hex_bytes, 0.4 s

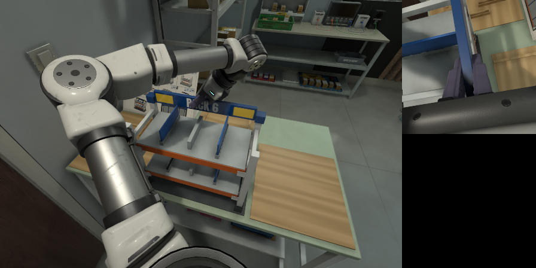R -20 353 498, -62 77 18, 29 1 96, 11. Base. Head -2 45. Camera 1472, 0 70 71, 100 0 0

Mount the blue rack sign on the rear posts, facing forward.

7E98038147FE8157FEFFE800800800800800
